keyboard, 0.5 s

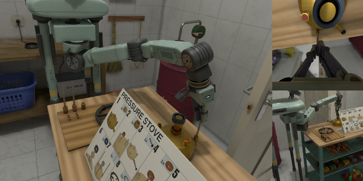R 271 402 557, 33 94 9, -26 0 96, 6. Base. Camera 563, 4 49 87, 100 -7 0

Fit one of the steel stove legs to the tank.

> f7 z21
